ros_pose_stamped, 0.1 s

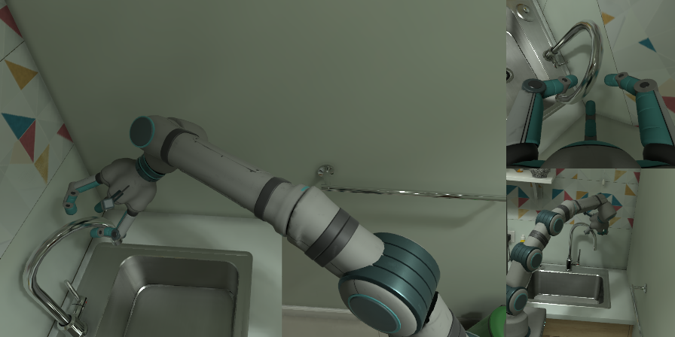R 359 736 1156, -22 75 -63, 76 53 37, 59, tips 0 -38 179, 34 20 179, -34 20 179. Camera -54 372 1765, 69 2 -72, 6 -100 2
pose: {position: {x: 0.3592, y: 0.7363, z: 1.1563}, orientation: {x: -0.349, y: -0.832, z: -0.336, w: 0.271}}
gripper: {position: 0.0585}
thumb: {thumb_x: 0.0000, thumb_y: -0.0379, thumb_z: 0.1787}
index: {index_x: 0.0344, index_y: 0.0197, index_z: 0.1789}
middle: {middle_x: -0.0344, middle_y: 0.0197, middle_z: 0.1789}

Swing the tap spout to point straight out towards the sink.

pose: {position: {x: 0.3574, y: 0.7421, z: 1.1501}, orientation: {x: -0.349, y: -0.832, z: -0.336, w: 0.271}}
gripper: {position: 0.0362}
thumb: {thumb_x: 0.0000, thumb_y: -0.0258, thumb_z: 0.1787}
index: {index_x: 0.0235, index_y: 0.0137, index_z: 0.1789}
middle: {middle_x: -0.0234, middle_y: 0.0137, middle_z: 0.1789}
